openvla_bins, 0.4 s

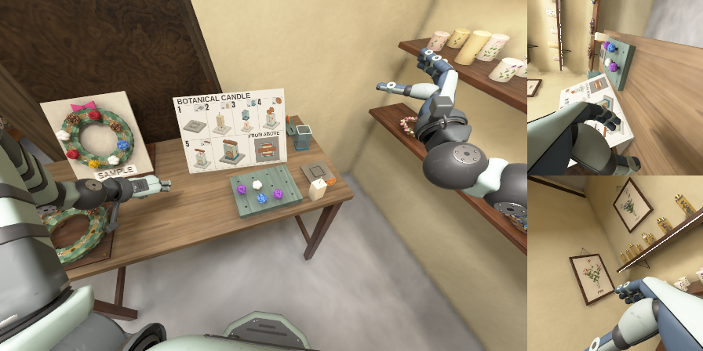R 262 -196 387, -50 -67 55, 80 -60 -1, 81, tips 13 -10 103, 18 89 104, 3 90 105, -11 90 102. L -339 51 650, -24 17 96, -90 34 -28, 50, tips 12 -8 105, 20 -70 105, 6 -70 106, -8 -34 55. Base. Camera 673, 0 -63 -77

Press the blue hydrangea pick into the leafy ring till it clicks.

128 128 128 128 128 128 255 128 128 128 128 128 128 128 128 128 128 128 128 202 116 139 129 149 152 160 128 128 128 128 128 128 128 128 128 128 128 128 128 128 128
